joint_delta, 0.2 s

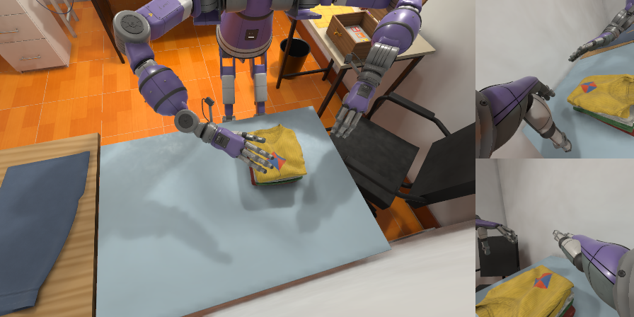R joints 123 47 -120 86 26 26 101, 596 -75 160, -5 77 -64, 81 40 42, 29, tips 55 104 74, 27 143 97, 4 153 102, -17 145 97. L joints 140 70 -118 113 85 -24 15, 551 199 191, 22 -23 -95, -79 52 -32, 96, tips 15 9 124, 21 -103 125, 4 -102 125, -13 -103 122. Torso joints 394. Base. Camera 949 -199 758, -47 9 -88, 13 99 4

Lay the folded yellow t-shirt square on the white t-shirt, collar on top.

R509479486464461545483499m500500500r500500500 L497512503501535506454501t500500500i500500500m500499500r500500500 B500500500
